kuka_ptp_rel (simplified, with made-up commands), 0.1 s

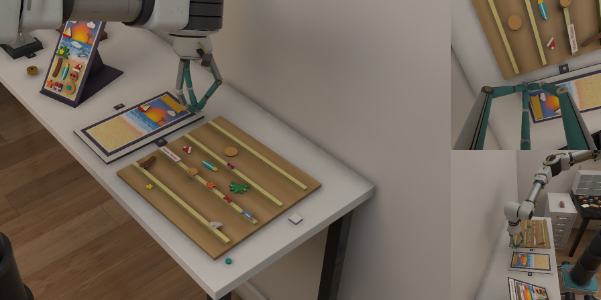R joints 72 2 -109 71 77 -66 -63, 572 94 49, 1 0 -100, -74 68 -1, 5, tips 0 -8 198, 10 5 199, -7 3 198. Torso joints 530. Base. Camera -71 -912 925, 45 62 -65, 81 -59 0

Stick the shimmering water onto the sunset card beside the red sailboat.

PTP_REL {A1 -0.54, A2 -0.64, A3 -0.32, A4 2.34, A5 -1.53, A6 -0.53, A7 7.48}
GRIP(0.0)
